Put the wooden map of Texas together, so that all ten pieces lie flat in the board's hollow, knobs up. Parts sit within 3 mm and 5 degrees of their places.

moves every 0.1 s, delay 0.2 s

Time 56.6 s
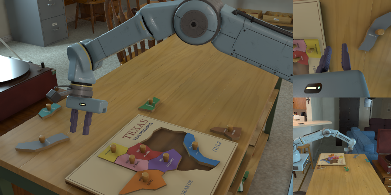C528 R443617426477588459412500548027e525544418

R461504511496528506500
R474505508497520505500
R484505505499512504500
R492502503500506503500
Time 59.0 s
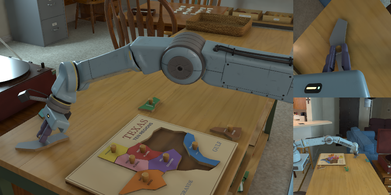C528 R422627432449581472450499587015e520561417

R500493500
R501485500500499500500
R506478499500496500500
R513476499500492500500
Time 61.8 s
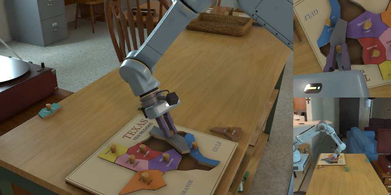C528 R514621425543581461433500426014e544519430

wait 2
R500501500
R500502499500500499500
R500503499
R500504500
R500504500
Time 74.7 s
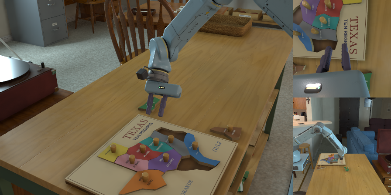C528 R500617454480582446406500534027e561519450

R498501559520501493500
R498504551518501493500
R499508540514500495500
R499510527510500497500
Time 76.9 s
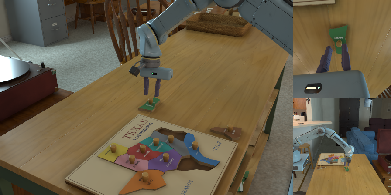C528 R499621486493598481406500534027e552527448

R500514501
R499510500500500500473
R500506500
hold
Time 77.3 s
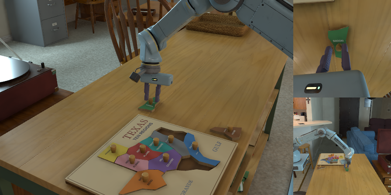C528 R499627486493598481406500534027e551530449

hold
hold
R500495500
R500488500
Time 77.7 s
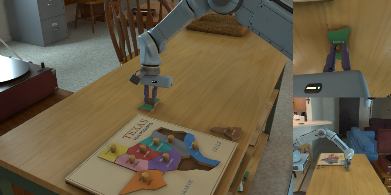C528 R499628486493598481406500534015e551530449

R501481497500497500500
R502477492500493500500
R505477483500486500500
R508482474500477500500e509478490
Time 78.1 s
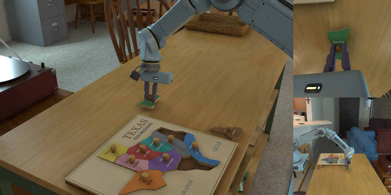C528 R500622485493598481405500531014e552525447

R511489465500469500500e508479489
R513496459500463499500e506479487
R515499454500459499500
R515500454500458499500
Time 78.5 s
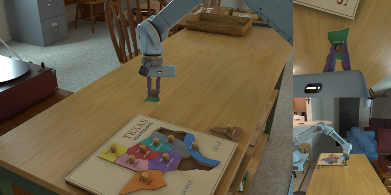C528 R503615473501598480400499493014e556516442

R516500454500459500500
R517500454500459500500
R516500457500461499500
R513499464500467499500
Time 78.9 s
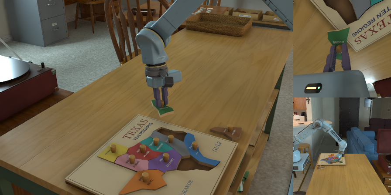C528 R510615453513598485423500436014e557507434

R510501474500475500500
R508503481500483500500
R504508490500491500500
R501513495500496500500
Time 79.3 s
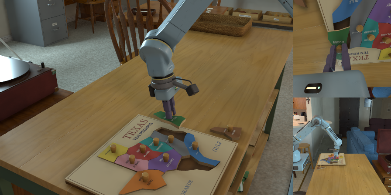C528 R515616439518598492459501409014e557503428

R501514498
R500511500500499500500
R500506500
hold
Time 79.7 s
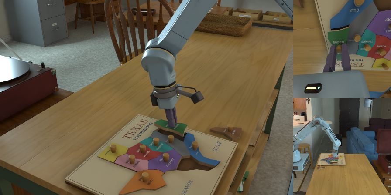C528 R516621437519598493465501406014e555506429

R500500500
hold
hold
hold
R500502501
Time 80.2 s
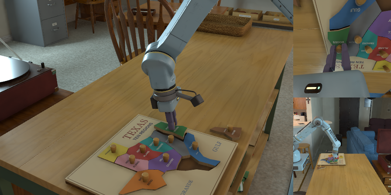C528 R516622437519598494465501406014e554506429

R500503501499501500500
R501505500
R501505500
R500504499
R500502498
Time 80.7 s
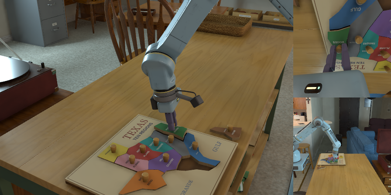C528 R516623437519598493465500406014e554507430

R500503498
R500505499
R500505500
R500503501
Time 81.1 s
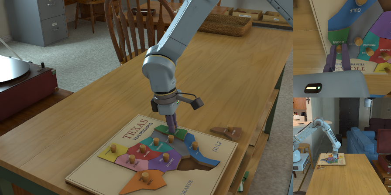C528 R516625436519598493465500406014e553508430

hold
hold
R500500500
hold
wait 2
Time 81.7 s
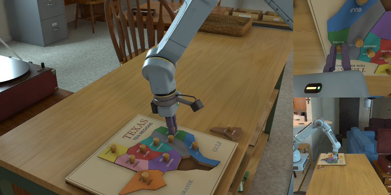C528 R516625436519598493465500406014e553509430

R500500500500500500512
hold
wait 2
R500499500
R499493499
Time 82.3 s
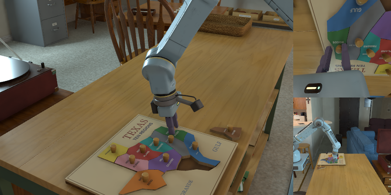C528 R516625436519598493465500406027e553509430

R499485497
R503482498500504500500
R509485500500509499500
R518491503499517498500
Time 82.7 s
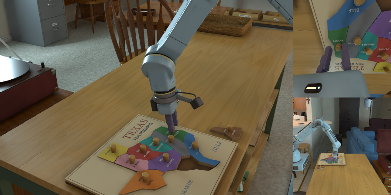C528 R516621435519598492464500407027e555505429

R525497504498525497500
R532500506497531497500
R536500506497535497500
R538499507496537497500
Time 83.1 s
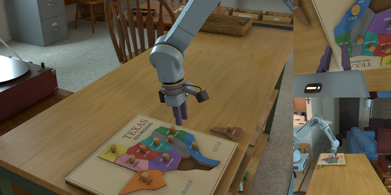C528 R525618437519597485438500421027e561501431

R538500507496537497500
R539500508495538498500
R538500507495536499500
R534502506496531500500
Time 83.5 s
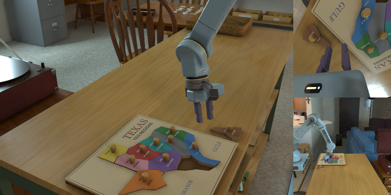C528 R541618440510595471406500466027e573497436

R528504505497526500500
R520505504497519500500
R512505502498511500500
R506503501499505500500
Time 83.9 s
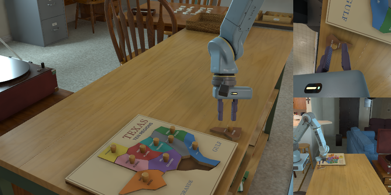C528 R555619442495593465401499510027e583496442

hold
hold
hold
hold
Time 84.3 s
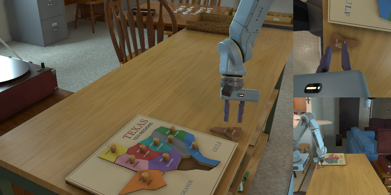C528 R557620443493593464402499517027e585497443

R500504500
R500508500500500499500
R500513500
R500515499
R500513500
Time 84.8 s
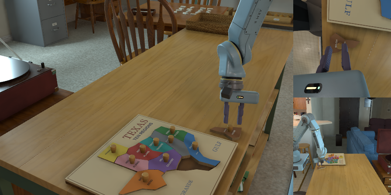C528 R557623443494593464402500517027e583499445

R500508500500500500473
R500504500
hold
hold
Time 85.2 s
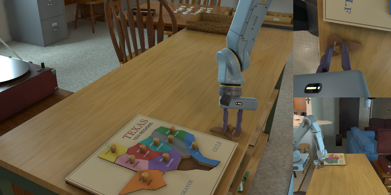C528 R557628443494593463402500517018e582502448

hold
hold
R500499500
R500493500
R500485500500499500500
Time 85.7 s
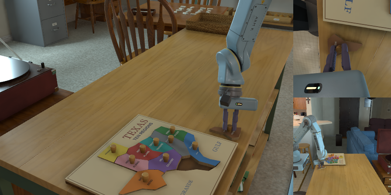C528 R557627443494593464402500517014e582502448

R499479498500496500500
R497477495500491500500
R494479492500483500500e499487483
R491484489500476500500e494492485
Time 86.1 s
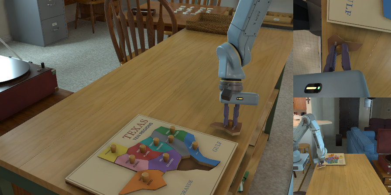C528 R557621442495593463401500513014e583496441

R488492486500470500500
R487498482500465499500
R487500481500462499500
R487501482500461500500
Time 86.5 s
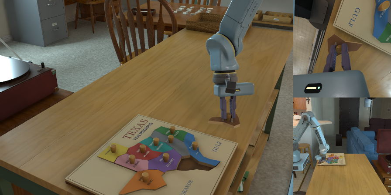C528 R553615437509593464403500475014e578494435

R488500482500461500500
R488500482500461500500
R487500483500462500500
R488500484500462500500
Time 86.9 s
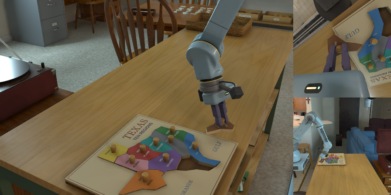C528 R547615429528593476434500425014e569495429

R489500483500462500500
R489500483500462500500
R488500484500462500500
R488500485500462500500
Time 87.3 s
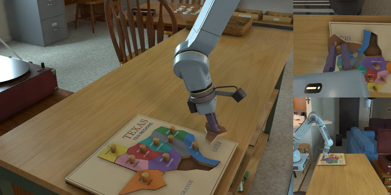C528 R542615421537593495486500401014e561496420

R489500485500462500500e491500484
R488500485500462500500
R489500486500463500500
R488500486500461500500
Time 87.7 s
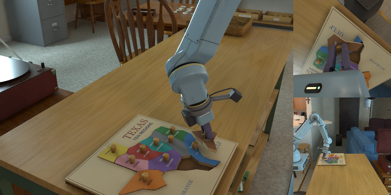C528 R537615415534593516542500409014e557495413

R487500486500461500500
R487500487500463500500
R489500488500467500500
R491500490500472500500
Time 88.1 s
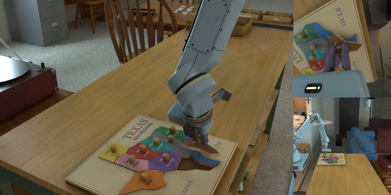C528 R532615409520593532585500447014e555494405

R493502493500481501500
R495505496500488501500
R498510498499493500500
R499514499
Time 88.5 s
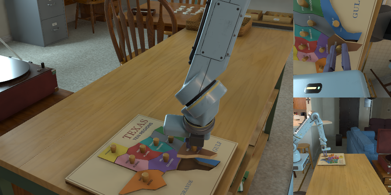C528 R528616405507593537598500481014e554494401

R500513500
R500509500
R500504500
hold
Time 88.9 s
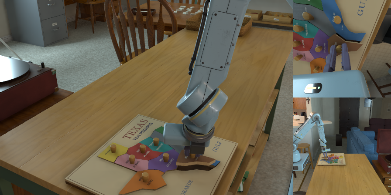C528 R527621404506593537599500485014e550498401

hold
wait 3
R501502500501499500500
R501503499
R501504499500500500500
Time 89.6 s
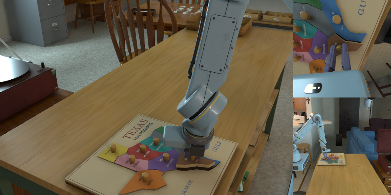C528 R527622404505593537599500485014e550498400

R500504500
R500504501
R499503501
R500503501
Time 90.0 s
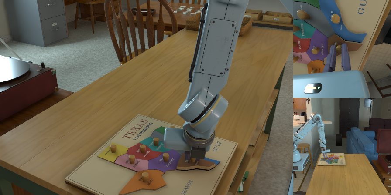C528 R528623404505593537599500486014e548499400

R500504500
R501504499
hold
R500501500
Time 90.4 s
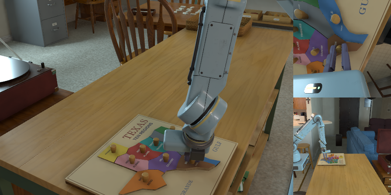C528 R528625404505593537599500486014e547500400

hold
hold
R500501500500500500513
hold
hold
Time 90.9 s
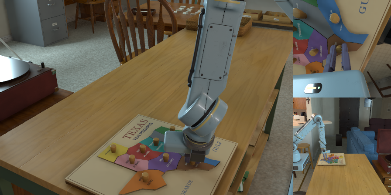C528 R528625404505593537599500486014e547500400

hold
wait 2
R501496500
R503488500
R504478499
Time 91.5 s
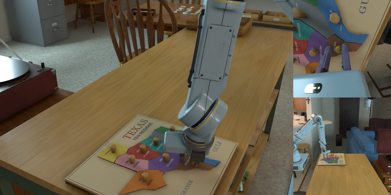C528 R528625404505593537599500486027e547500400

R503468499
R501461500
R500456501
R500457500500500500540
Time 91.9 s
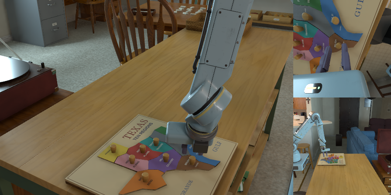C528 R529614404505593537599501486027e559491400

R500462500500500500540
R499471500500500499540
R500481500500500499531
R500490500500500500500
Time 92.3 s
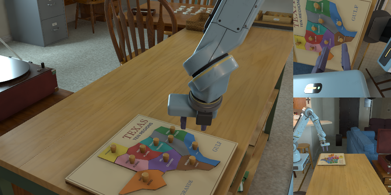C528 R529597404504593537599501486047e573482398

hold
hold
hold
hold
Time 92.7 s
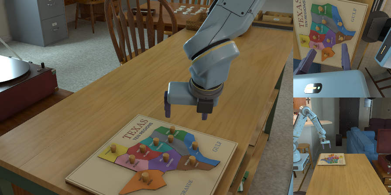C528 R529593404505593537599500486072e575481397

hold
hold
hold
hold
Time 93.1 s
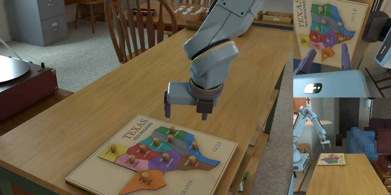C528 R529593404505593537599500486072e575481397

hold
hold
hold
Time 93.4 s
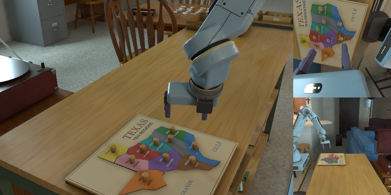C528 R529593404505593537599500486072e575481397

hold
hold
hold
hold
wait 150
done
